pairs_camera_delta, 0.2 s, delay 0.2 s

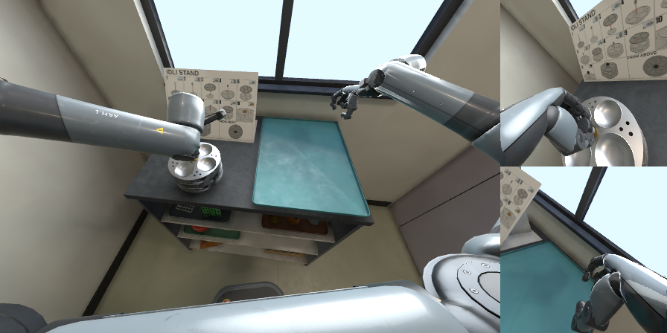R 347 -210 655, -17 65 74, -15 -76 63, 22, tips 17 20 107, 26 73 109, 6 43 74, -13 40 67. L -194 -52 559, 1 65 76, 69 54 -47, 23, tips 17 -27 123, 25 -67 124, 6 -66 124, -13 -42 57. Base. Head -5 50. Camera 545, 0 -64 -76

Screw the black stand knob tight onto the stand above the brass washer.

R: position x=+0 y=-1 z=+2 rotation rx=-0.1 ry=+0.1 rz=+0.0 grip=+1 thumb thumb_x=+0 thumb_y=+0 thumb_z=+0 index index_x=+0 index_y=+0 index_z=+0 middle middle_x=+0 middle_y=+0 middle_z=+0 ring ring_x=+0 ring_y=+0 ring_z=+0 | L: position x=+2 y=+0 z=+3 rotation rx=+0.7 ry=+32.7 rz=+39.1 grip=-15 thumb thumb_x=+2 thumb_y=-18 thumb_z=-5 index index_x=-1 index_y=+8 index_z=-2 middle middle_x=+0 middle_y=+9 middle_z=-3 ring ring_x=+0 ring_y=+1 ring_z=+0
